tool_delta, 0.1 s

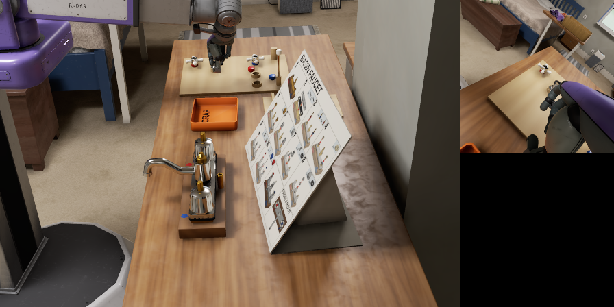R -78 736 1655, -8 99 -12, -21 10 97, 23, tips 16 19 106, 16 78 105, 6 36 87, -8 32 78, -18 32 71. Camera 824, -2 53 85, 100 4 0

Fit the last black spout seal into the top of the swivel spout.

R486557501500501478500t500500500m500500500r500500500l500500501
